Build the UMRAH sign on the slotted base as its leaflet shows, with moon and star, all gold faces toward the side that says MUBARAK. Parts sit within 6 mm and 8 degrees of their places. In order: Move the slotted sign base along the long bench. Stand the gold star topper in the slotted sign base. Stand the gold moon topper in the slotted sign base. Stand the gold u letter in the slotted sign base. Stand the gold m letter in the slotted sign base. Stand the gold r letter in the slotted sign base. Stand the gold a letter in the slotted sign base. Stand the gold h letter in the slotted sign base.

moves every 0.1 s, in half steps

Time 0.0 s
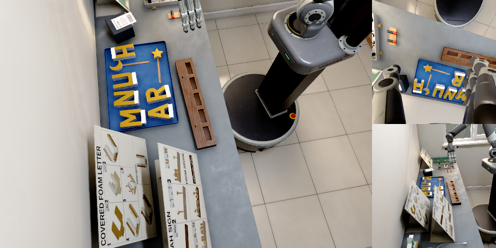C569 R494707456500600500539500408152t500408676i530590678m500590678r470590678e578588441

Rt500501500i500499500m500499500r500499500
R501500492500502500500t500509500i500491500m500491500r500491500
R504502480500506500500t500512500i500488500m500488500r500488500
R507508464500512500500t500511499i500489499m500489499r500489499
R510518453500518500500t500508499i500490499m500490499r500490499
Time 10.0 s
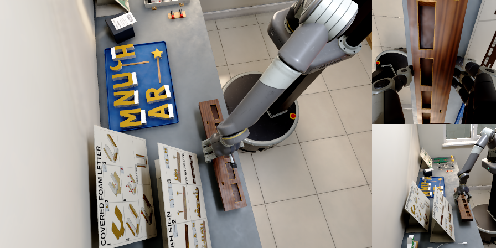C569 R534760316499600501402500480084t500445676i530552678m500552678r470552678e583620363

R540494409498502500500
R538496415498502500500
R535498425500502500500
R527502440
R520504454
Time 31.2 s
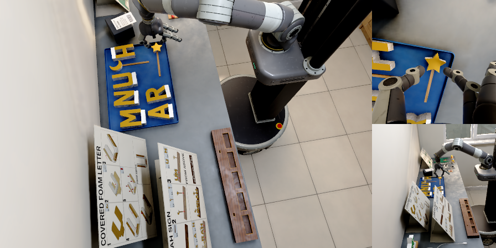C569 R456765459504600505596495527043t500466676i530623659m500532679r470624657e519646399

R501498496500524500500
R501498496500520498500
R502498498500514500500
R502500498500508500500
R502500498500506500500
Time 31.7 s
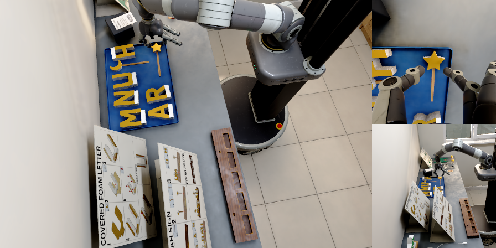C569 R457764458505600505599495513043t500466676i530623659m500532679r470624657e518648396

hold
hold
hold
R500506500
R502512502498498500500
R502514502
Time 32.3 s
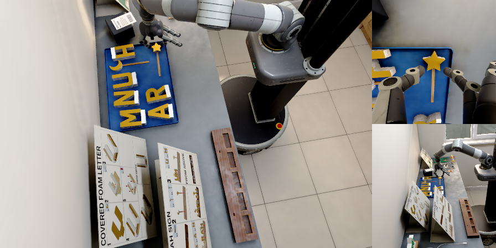C569 R457766458505600504599495512043t500466676i530623659m500532679r470624657e518649397

R502512502
R502512500
R502514500
R502514502
R502514502
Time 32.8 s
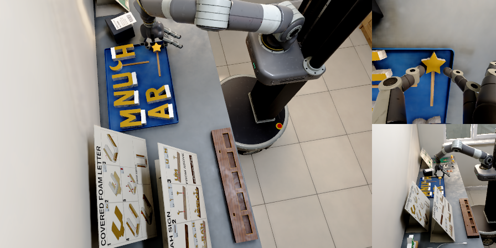C569 R458769458505600504599495513043t500466676i530623659m500532679r470624657e517650397

R502512500
R500512500
R500514500
R500514500
R500510500
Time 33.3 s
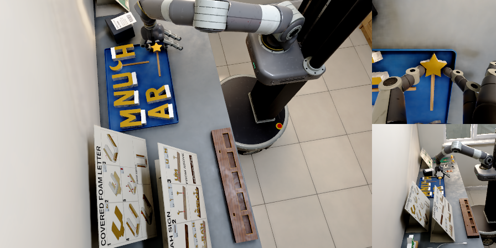C569 R458773458505600504599495513043t500466676i530623659m500532679r470624657e516652397

R500504500
Rt500499500
R502504500500498498500
hold
Rt500505500i500502498m500494499
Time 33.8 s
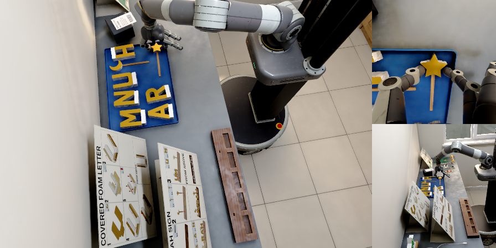C569 R458773458504600504599495514043t500466676i530623659m500532679r470624657e515652397

Rt500505500
hold
Rt500505500m500495500
Rt500505500m500496500
Rm500496500
Rt500502499i500502498m500497499r500499501
Ri500499501m500496498r500495504
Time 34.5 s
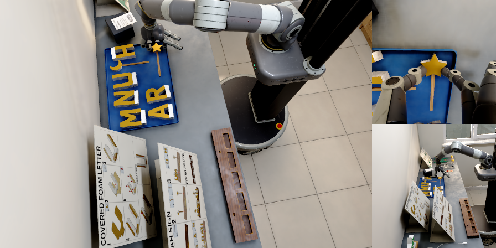C569 R458773458504600504599495514032t500471676i530622659m500526678r470624657e515652397

Rt500503499i500497502m500495498r500494505
Ri500497502m500495499r500494505
Ri500497502r500495504
Ri500494504r500494504
Ri500493505m500496499r500494504
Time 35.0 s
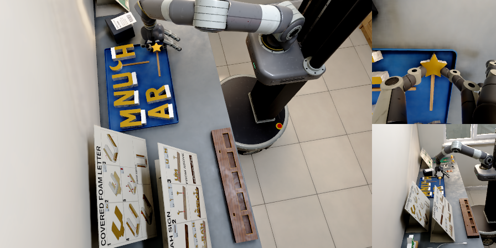C569 R458773458504600504599495514031t500471675i530617663m500525678r470616663e515652397

R502500500
R502494500
R500482500i500498501r500498502
R500468500
R502456502
